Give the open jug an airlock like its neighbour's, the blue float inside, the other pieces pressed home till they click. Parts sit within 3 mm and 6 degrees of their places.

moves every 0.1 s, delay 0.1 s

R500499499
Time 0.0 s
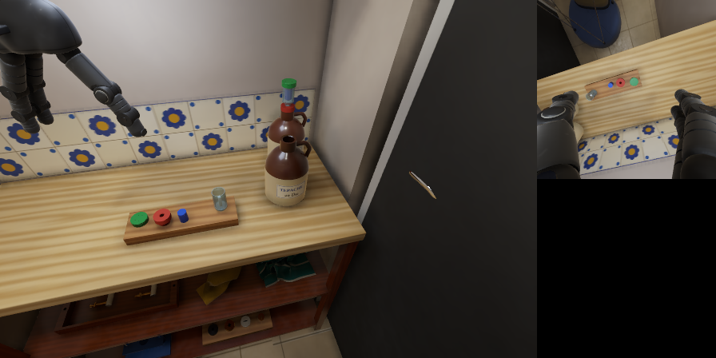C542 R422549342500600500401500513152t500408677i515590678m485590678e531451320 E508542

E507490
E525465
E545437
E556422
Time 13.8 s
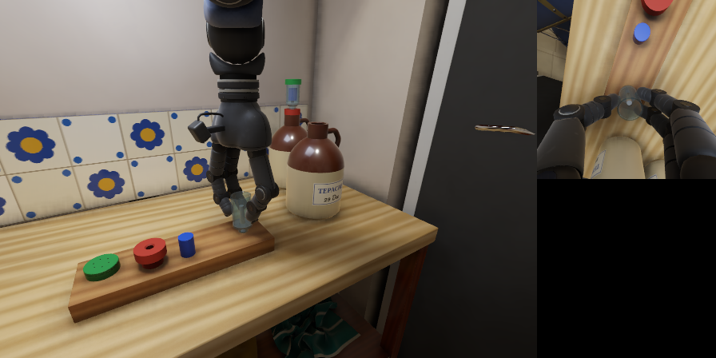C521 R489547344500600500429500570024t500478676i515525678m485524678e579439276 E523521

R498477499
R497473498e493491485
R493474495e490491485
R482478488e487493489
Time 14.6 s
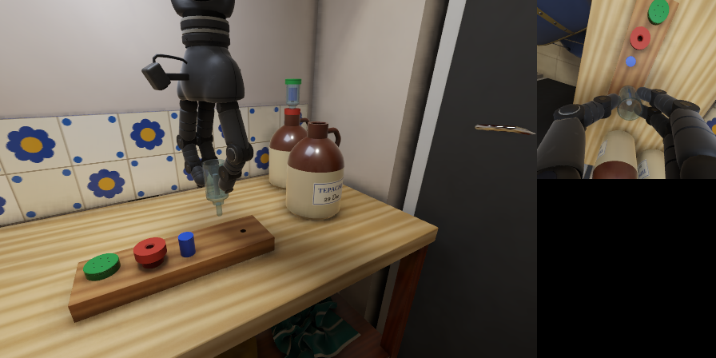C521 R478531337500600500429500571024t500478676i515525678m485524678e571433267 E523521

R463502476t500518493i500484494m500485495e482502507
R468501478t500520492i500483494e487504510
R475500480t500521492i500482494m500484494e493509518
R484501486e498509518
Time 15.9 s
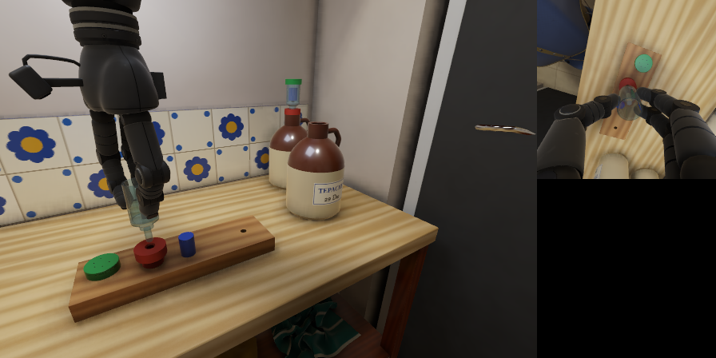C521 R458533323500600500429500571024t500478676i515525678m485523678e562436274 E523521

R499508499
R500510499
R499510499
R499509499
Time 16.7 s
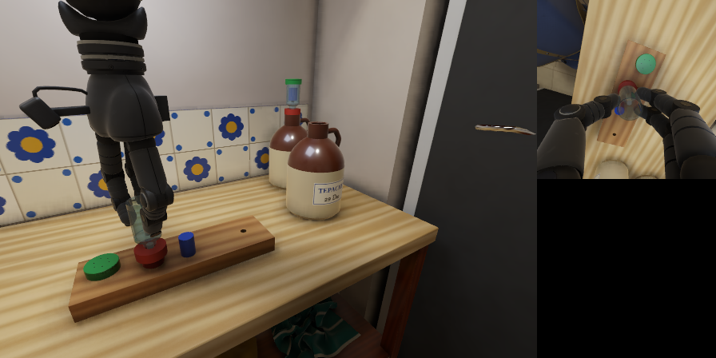C521 R458540323499600501429498571024t500478676i515525678m485523678e564439279 E523521

hold
R499501499
R499504499
R499506499
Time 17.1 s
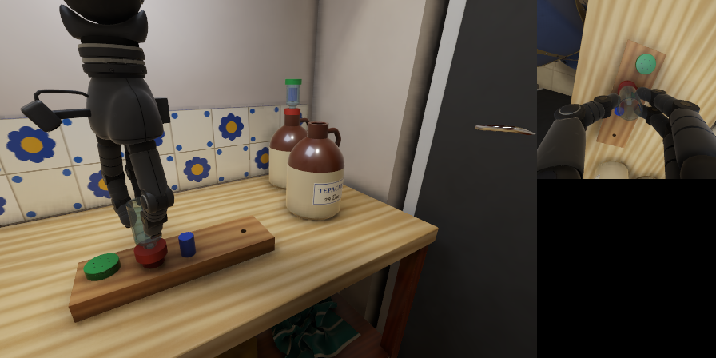C521 R458540323499600501429498571024t500478676i515525678m485523678e564439280 E523521

R499508499
R499510500
R499512500t500524490i500482494
R499512500
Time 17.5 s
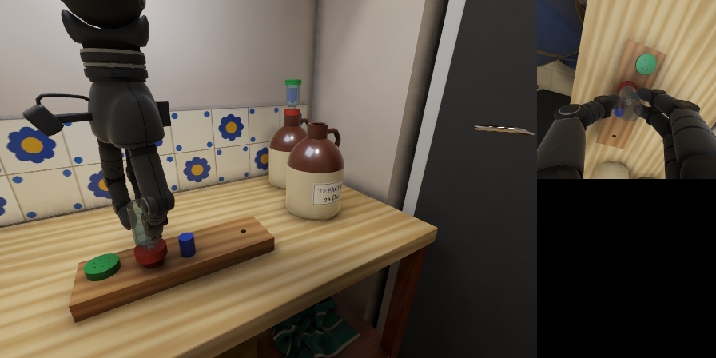C521 R458541323498600501429498571023t500478676i515524677m485523677e565440281 E523521

hold
hold
R499502500
R499493500
R501482501
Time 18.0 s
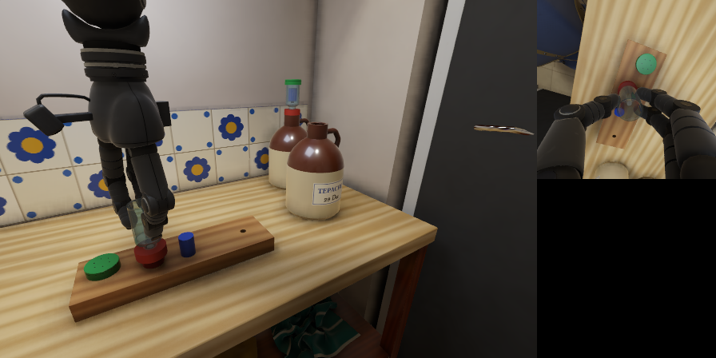C521 R458541323498600501429498571024t500478676i515525677m485523677e565440281 E523521

R505471504e500488481
R513466513e501487477
R520466523e501488478
R527471530
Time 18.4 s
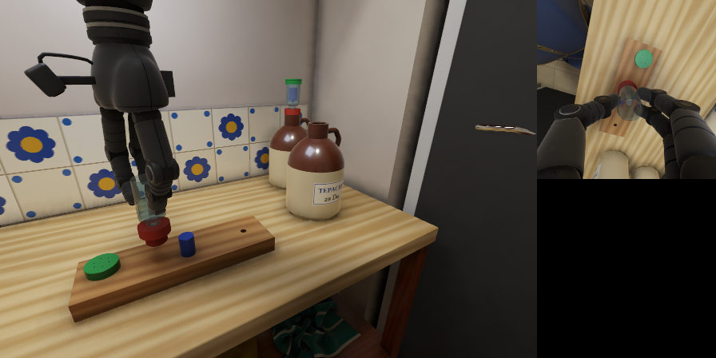C521 R461530326499600501429498571024t500478676i515525678m485524678e565436274 E523521

R530475533500501499500
R530477533
R530476533e493492484
R530476532e489492484
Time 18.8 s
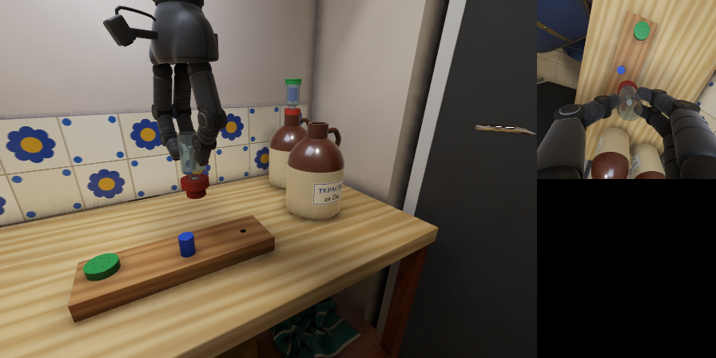C521 R474519340498600500430499571024t500478676i515525678m485524678e565433267 E523521

R530475531e484493486
R530475531501501499500e480494488
R531475531e477494489
R532476530500501498500
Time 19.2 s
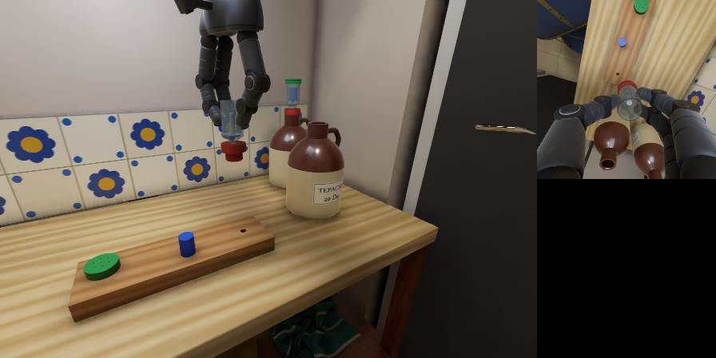C521 R488508354498600500430499572024t500478676i515525678m485524678e560430261 E523521

R534477528
R536480527
R540483525
R542486524
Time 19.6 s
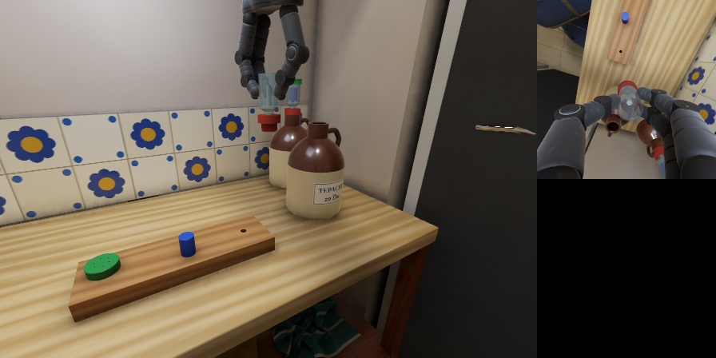C521 R503498367499600500431500572024t500478676i515525678m485524678e550428258 E523521

R541489523
R536494520
R530498516
R520501511
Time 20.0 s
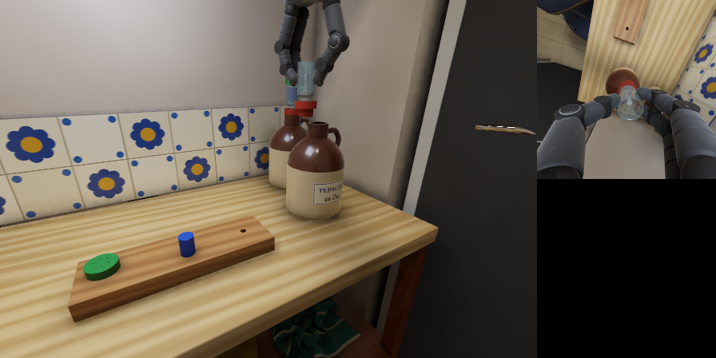C521 R521494377499600500431500572024t500478676i515525678m485524678e546429260 E523521

R511501507
R505500503
R501500500
hold
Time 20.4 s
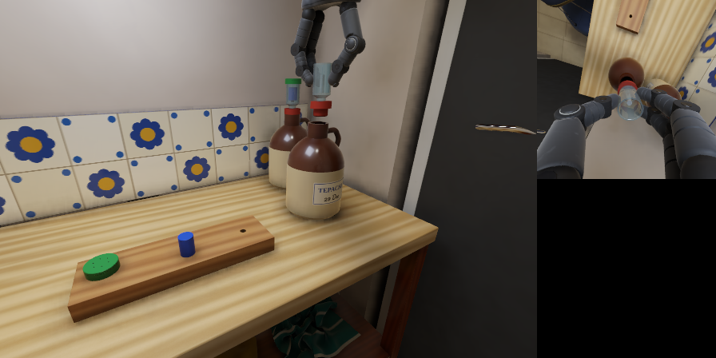C521 R528494381500600500431500572024t500478676i515525678m485524678e547430262 E523521

hold
hold
R496501496501500500500
R495502493502500501500
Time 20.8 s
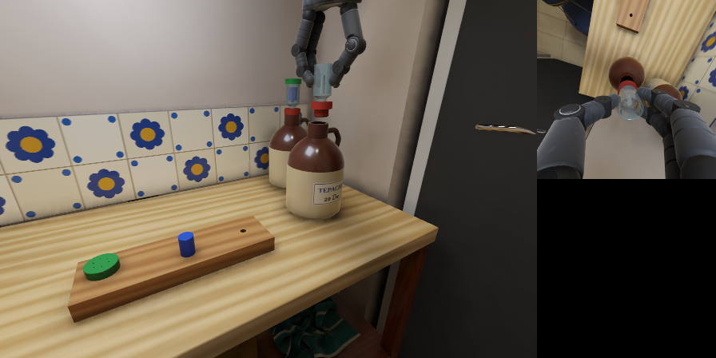C521 R528495381500600500431500572024t500478676i515525678m485524678e547430262 E523521

R496502493502500501500
R498503495
R498507497
R498510499
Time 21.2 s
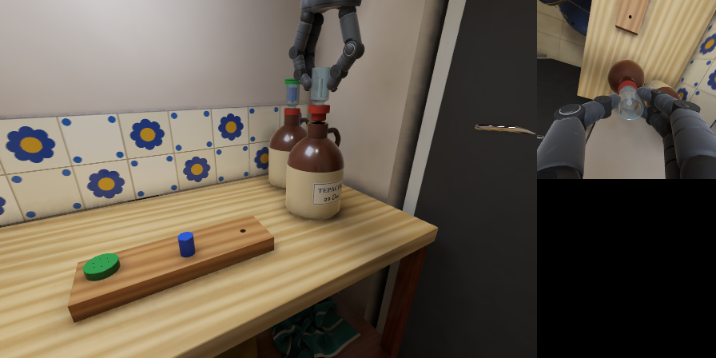C521 R527497379499600502431498572024t500478676i515525678m485524678e554429260 E523521

R498509500
R499506500
R499502499
hold
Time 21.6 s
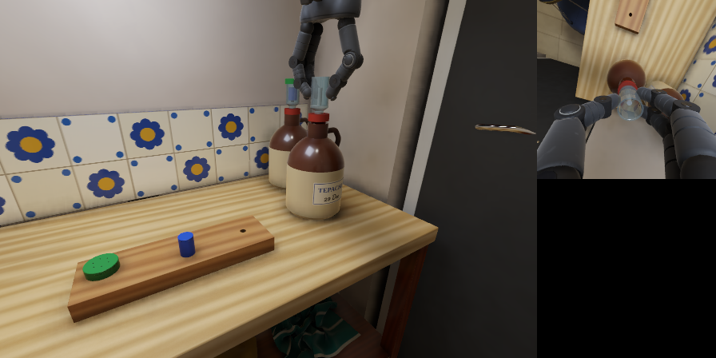C521 R527501379499600502431498572024t500478676i515525678m485524678e558430262 E523521

R498499499
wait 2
Rt500525489i500479493m500480493
R499501499t500527487i500477491m500478491
R499504499t500528487
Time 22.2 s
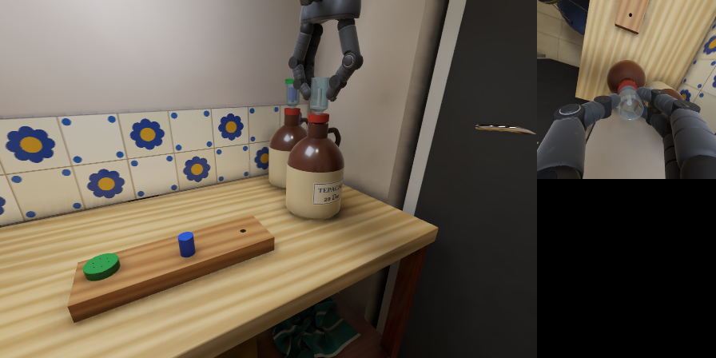C521 R527501379499600502431498572024t500478676i515525678m485524678e558430262 E523521

R499506500
R499507500i500477492
R498510499500500500500m500478492
R498512500
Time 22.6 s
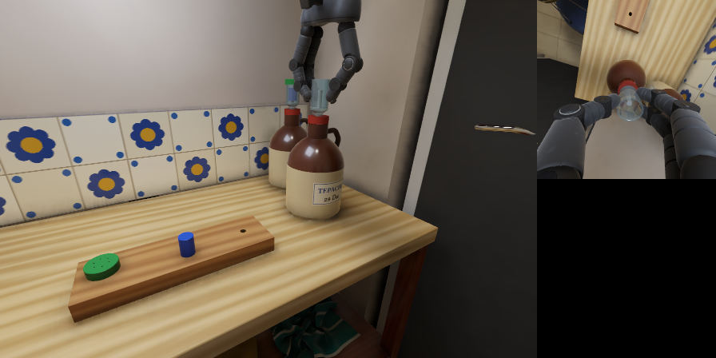C521 R527502379499600503431497572023t500478676i515525677m485523677e560430262 E523521

R498512500
hold
hold
hold
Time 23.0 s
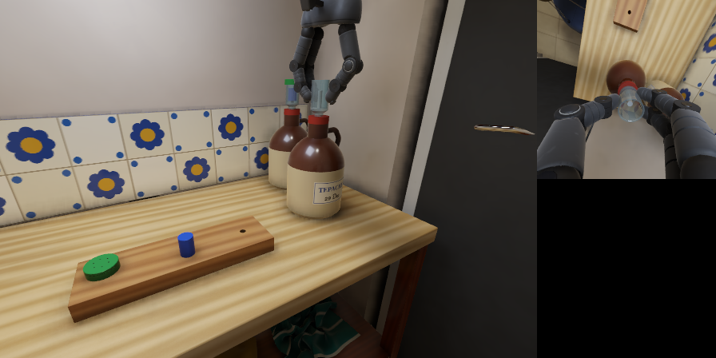C521 R527502379498600504431496572023t500479675i515525677m485524677e562431263 E523521

R497512498
R497509498t500514495i500488497m500488497
R497502498t500500501i500499500m500499500
R496499498t500499500i500501500m500501500
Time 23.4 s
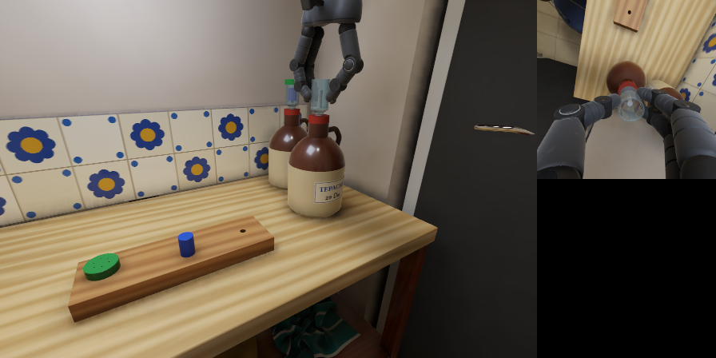C521 R527502379498600504431496572023t500479675i515525677m485524677e562430263 E523521

R496499497t500498500i500502500m500502500
R497493497t500497499i500503500m500503500
R498483498t500490500i500508500m500507500
R498476498t500485500i500509500m500510500
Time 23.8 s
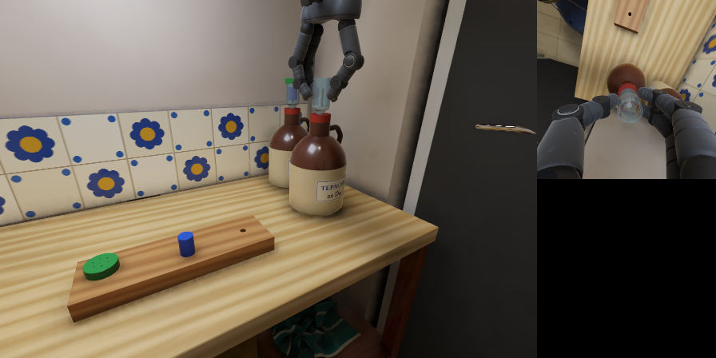C521 R527500379498600503431497572031t500475676i515528678m485529678e559430262 E523521

R498474498t500488500m500508499
R499478499t500494500m500507499
R499485500m500501500
R492492498t500500501m500497501
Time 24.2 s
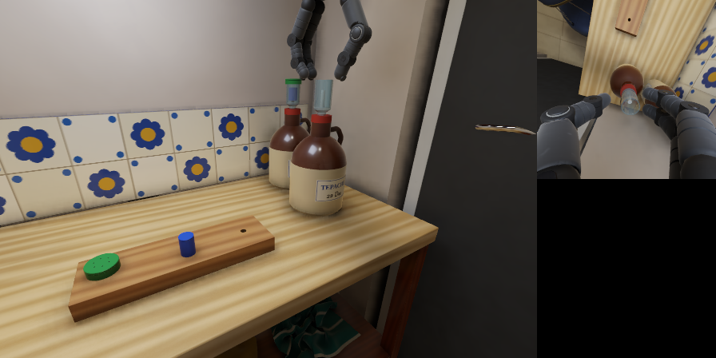C521 R527490379498600503431497572053t500462676i515536678m485540678e549429259 E523521

R480496493
R467502489m500497500
R458511486
R457523486
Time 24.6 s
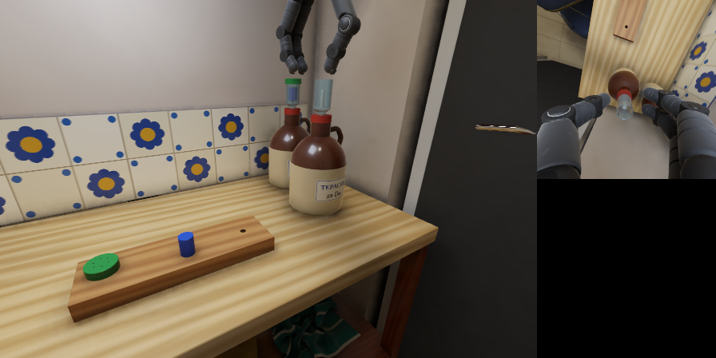C521 R519489376499600503431497572053t500462677i515537678m485537678e545429258 E523521

R462533487499501500500
R467537486e527506517
R467538482
R468534476
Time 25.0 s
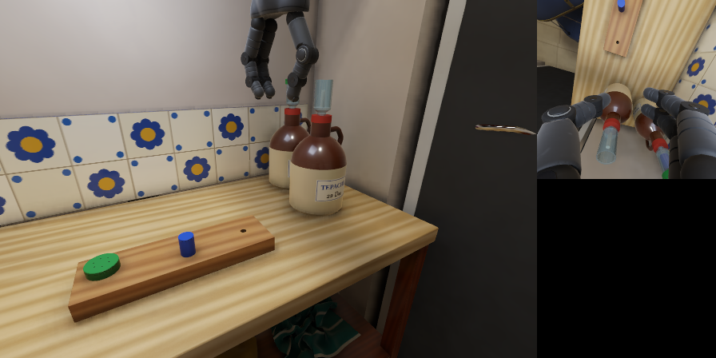C521 R502502370500600502432498573052t500462677i515537678m485537678e553430263 E523521

R470530470499500500500
R470528466
R470526463e521506511
R472525462499500501500e518506510
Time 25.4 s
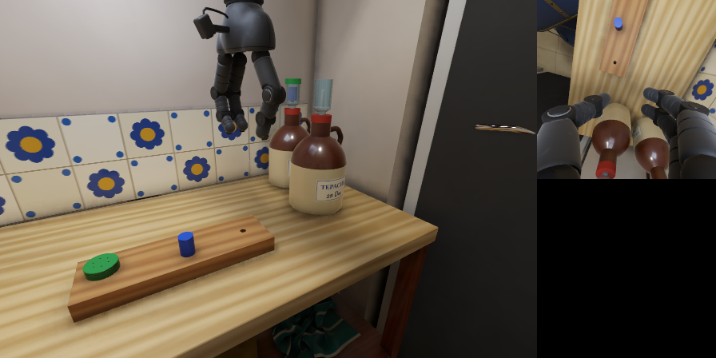C521 R489516358501600502432499573052t500462677i515537678m485537678e564433269 E523521

R472525461
R472526462
R473526463498500500500
R475526467e503509516
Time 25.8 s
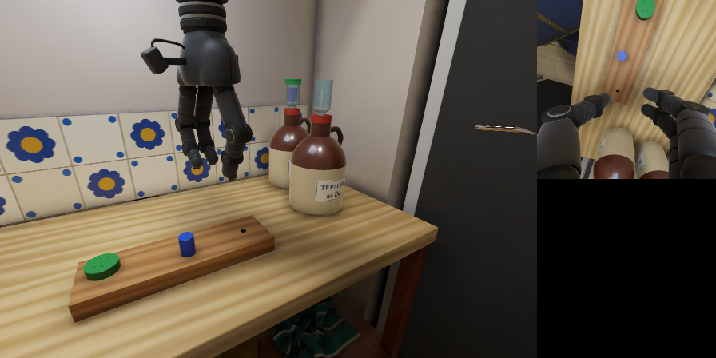C521 R477528342500600502432499573052t500462677i515537678m485537678e570436273 E523521

R480524474
R486520481
R492516490
R497510496
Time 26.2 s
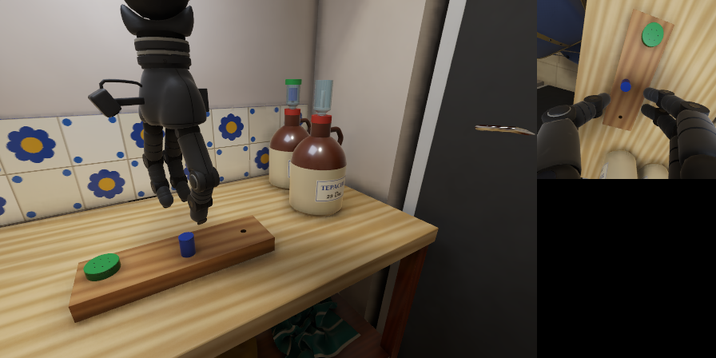C521 R469538330501600500432500573052t500462677i515537678m485537678e570440280 E523521

R498504498
hold
R499500499
hold
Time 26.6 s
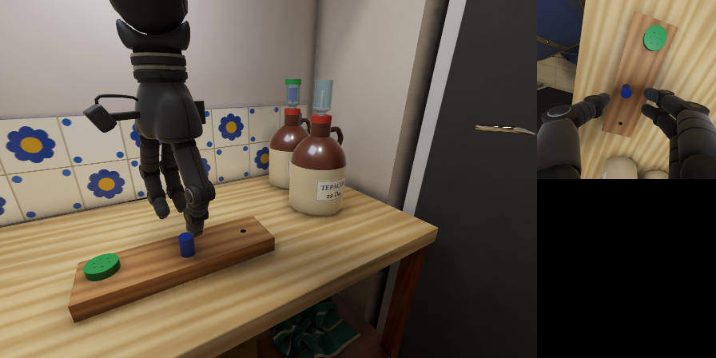C521 R468541329500600500432500573052t500462677i515537678m485537678e571441282 E523521

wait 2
R500509499t500509499i500492500m500492500
R501518498t500513499i500489500m500488500
R501519499t500512500i500489500e506508510
R499514499501500501500t500501500i500500501m500499500e504506507
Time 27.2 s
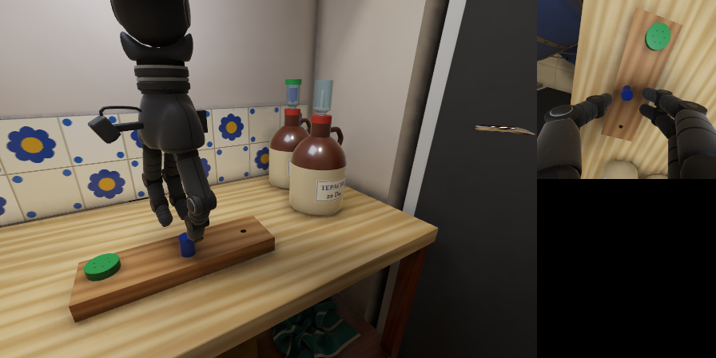C521 R469546329500600500432500573040t500469676i515531678m485531678e572443285 E523521

R499511499t500505499i500496499m500496499
R499508499500500500500t500503500i500497500m500497500
R499504500i500495500
Ri500496501m500497501
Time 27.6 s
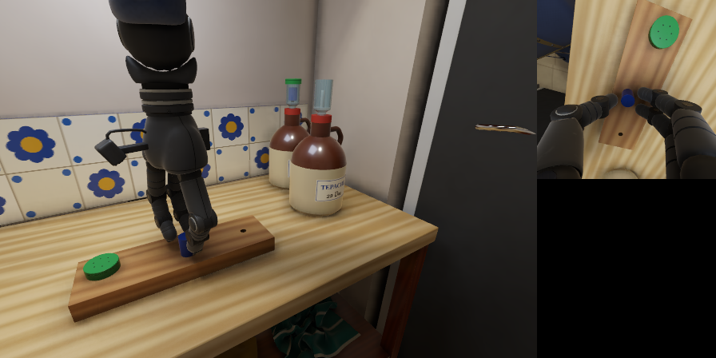C521 R469551328500600500432500573028t500475676i515526678m485525677e573445287 E523521

Rt500506498i500495499m500495499
Rt500500501i500498500m500499500
Rt500503500i500496500m500496500
Rt500502501i500496500m500496500
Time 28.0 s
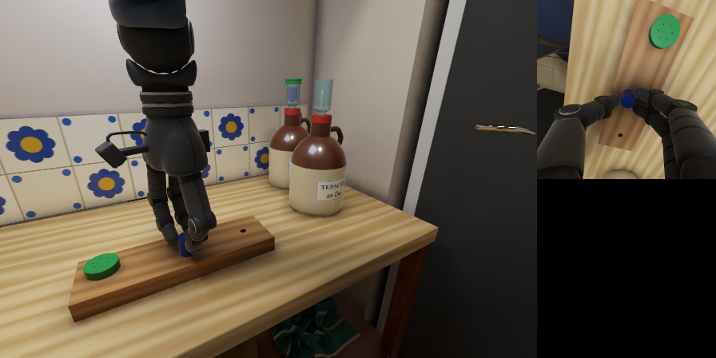C521 R469551328500600500432500573019t500480676i515521678m485521677e573445287 E523521

Rt500505500m500496500
Rt500504500i500495500m500495500
Rt500499500
Rt500501500i500499500m500499500
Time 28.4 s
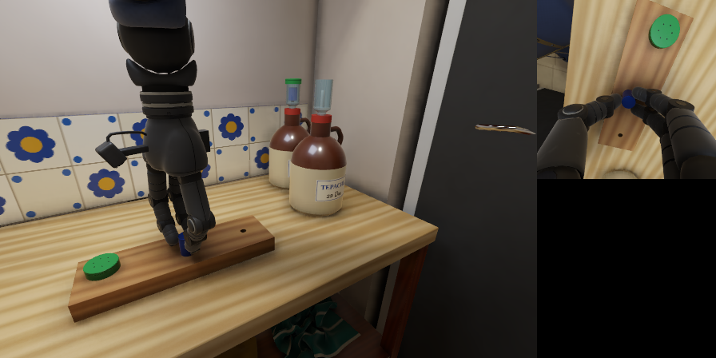C521 R469551328500600500432500573014t500482677i515518678m485518678e573445287 E523521

Rt500503499
Rt500505498i500500499m500499499
hold
Rt500503499i500498499
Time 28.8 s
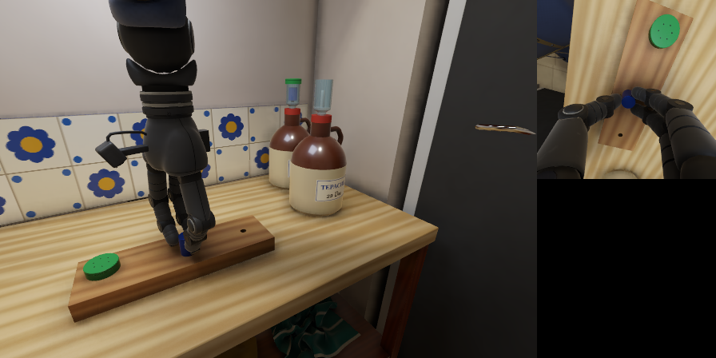C521 R469551328500600500432500573013t500482677i515517678m485518678e573445287 E523521

hold
R499497500
R500486503
R502474508500499500500
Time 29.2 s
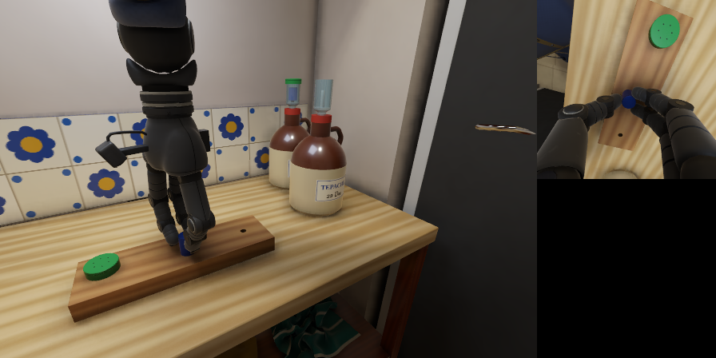C521 R469551329500600500432500573013t500482676i515518678m485518678e573445287 E523521

R506466519500497500500e494486481
R510464532500496500500
R513467540500495500500
R515472544501494499500
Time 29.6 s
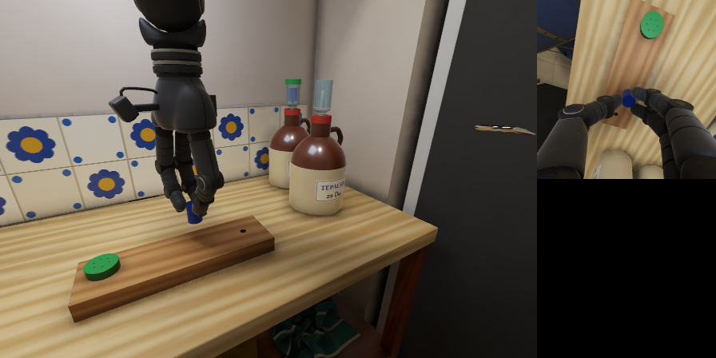C521 R471538337499600500429500570013t500482676i515517678m485518678e571440280 E523521

R516474545501493499500e477491487
R518473543501493499500e475491487
R522471539501493499500e477492487
R526469535501493499500e477492486
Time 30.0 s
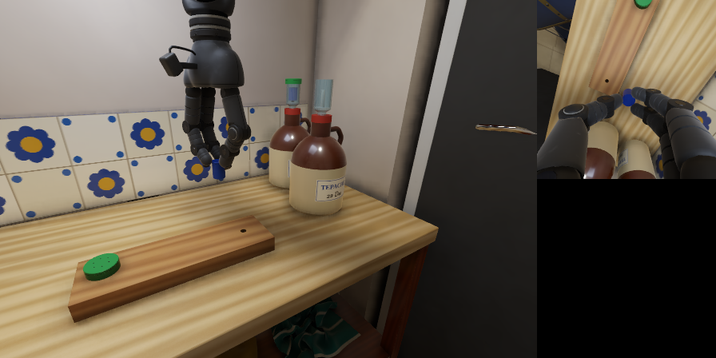C521 R479526356499600499422500563012t500483676i515517678m485518678e562436275 E523521

R529466528501492499500e479491483
R532463522501492499500e478490480
R533460517501493499500e477491479
R533460514501493499500e475493480
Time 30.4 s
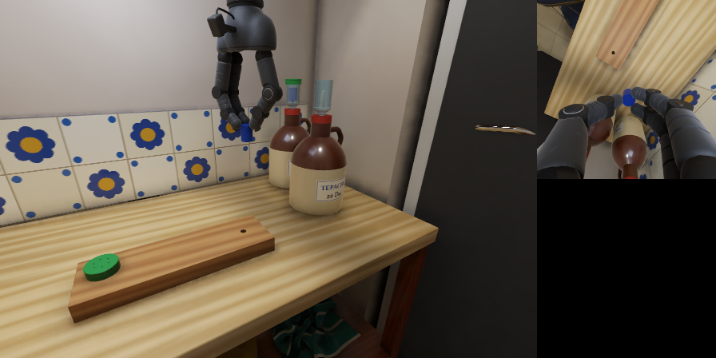C521 R492511369499600500415500553012t500483676i515517678m485518678e552432267 E523521

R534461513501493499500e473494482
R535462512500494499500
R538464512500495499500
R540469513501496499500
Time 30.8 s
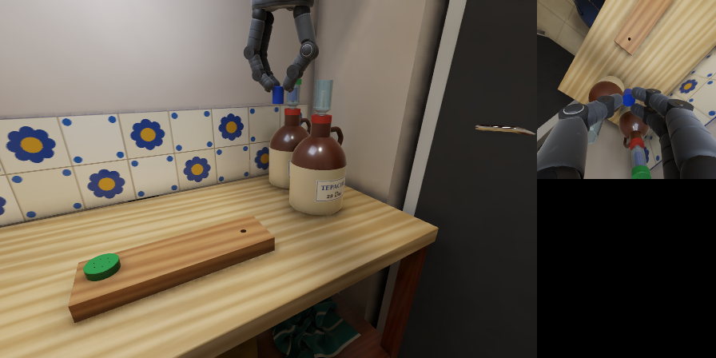C521 R507494376499600500411499545012t500483676i515517678m485518678e542430260 E523521

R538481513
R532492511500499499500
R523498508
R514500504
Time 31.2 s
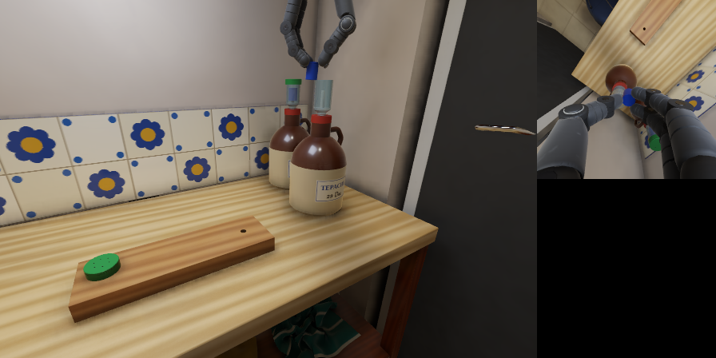C521 R524485381499600500409499541012t500483676i515517678m485518678e538430260 E523521

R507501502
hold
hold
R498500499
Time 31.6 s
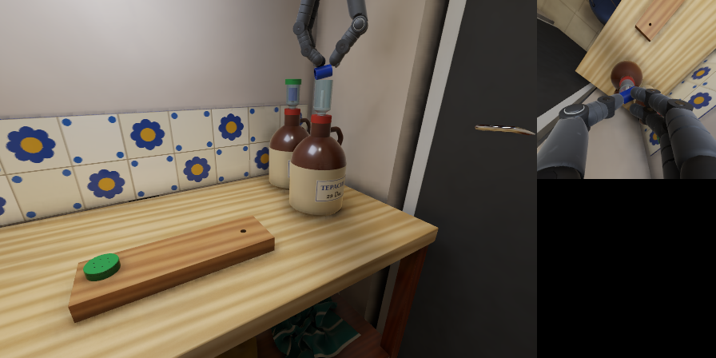C521 R529485383499600500409500541010t500484676i515515677m485516677e539430261 E523521

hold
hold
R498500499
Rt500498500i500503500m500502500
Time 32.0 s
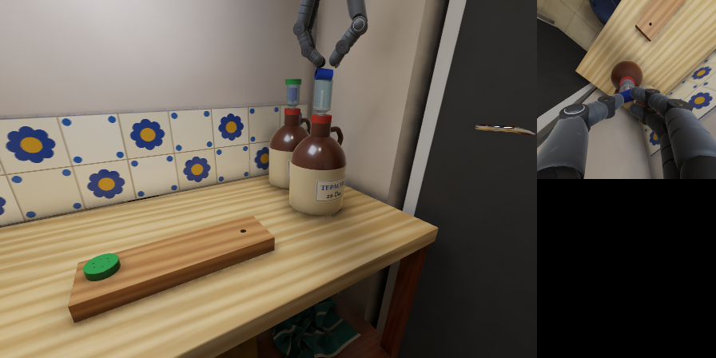C521 R529486383500600500409500541009t500484676i515515677m485516677e539430261 E523521

Rt500492501i500507501m500507501
Rt500489501i500510501m500509501
Ri500510501m500508500
Rt500494500i500509501m500505500
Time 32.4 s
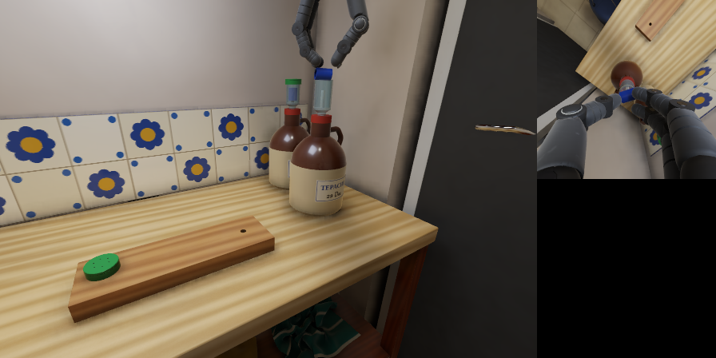C521 R529486383500600500409500541020t500478677i515519677m485521678e539430260 E523521

Ri500507501
Rt500499500
hold
R499500499
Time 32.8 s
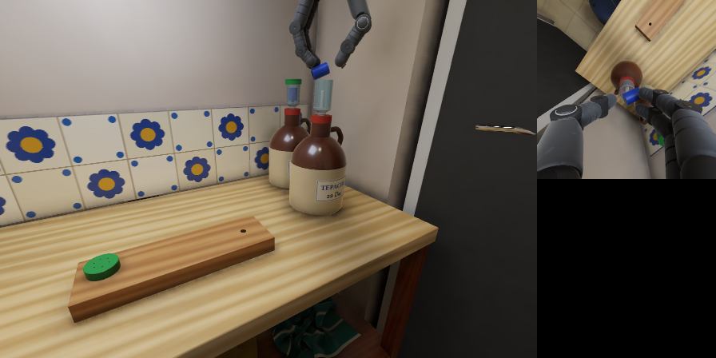C521 R529486383500600500409500541032t500472677i515529678m485526678e539430260 E523521

Ri500499500
hold
R499500499i500497500
hold
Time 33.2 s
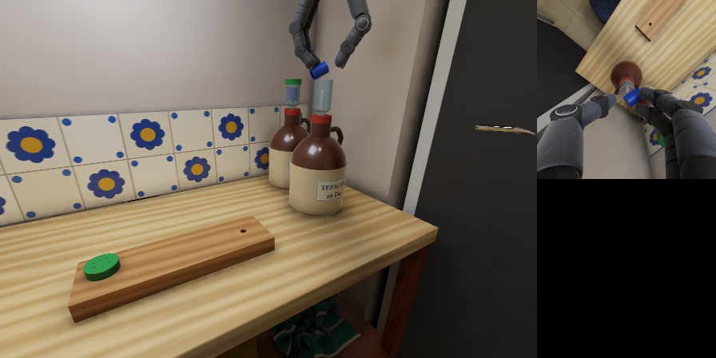C521 R529486383500600500409500541033t500473677i515530678m485526678e540430260 E523521

R499501500i500496500
Ri500496500
Ri500495500
R500500499
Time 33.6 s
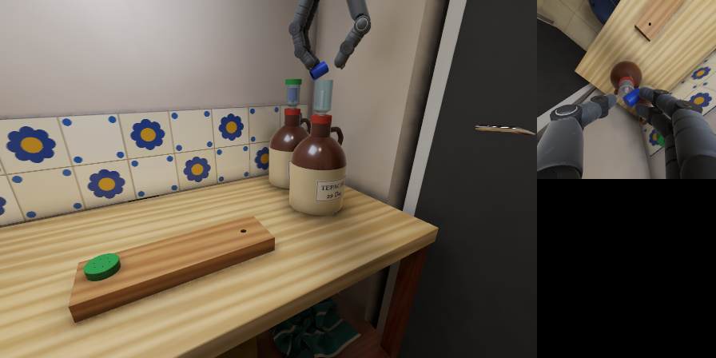C521 R528486383500600500409500541033t500473677i515529679m485526678e540430261 E523521

Ri500494499
Ri500494499
Ri500494499
Ri500495499
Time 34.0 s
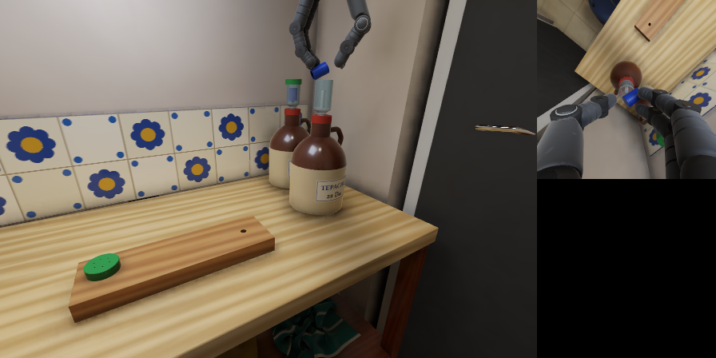C521 R528486383499600500409499541032t500473677i515527678m485526678e540430261 E523521

Ri500496499
hold
hold
Ri500503501
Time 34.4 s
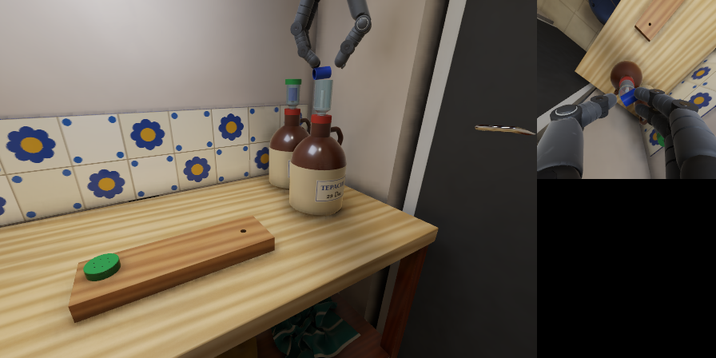C521 R529486383499600500409499541028t500473677i515521676m485526678e540430261 E523521

Ri500504502
Ri500505502
Ri500506502
Ri500507502
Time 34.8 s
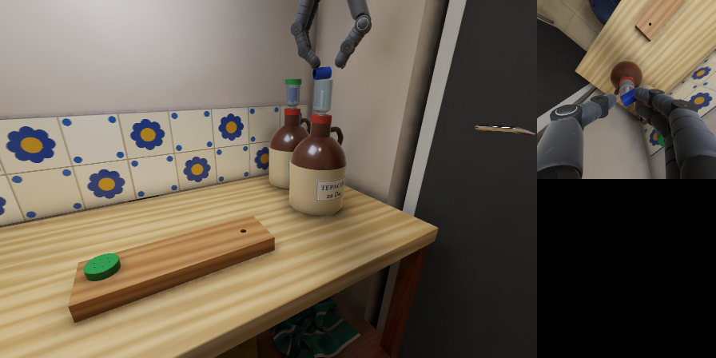C521 R529486383500600500409500541029t500473677i515521677m485526678e540430261 E523521

Ri500507502
Ri500505502
Ri500503502
Ri500500501
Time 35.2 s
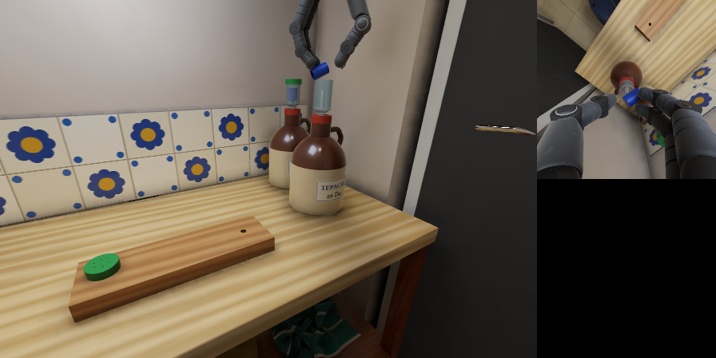C521 R528486383500600500409500541033t500473677i515529679m485526678e540430261 E523521

Ri500497500
Ri500495499
Ri500494499
Ri500493498
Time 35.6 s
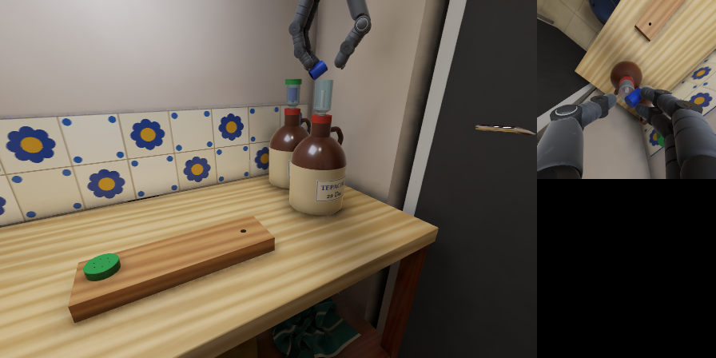C521 R528486383500600500409500541034t500473677i515532680m485526678e540430261 E523521

Ri500493498
Ri500493498
Ri500493499
hold
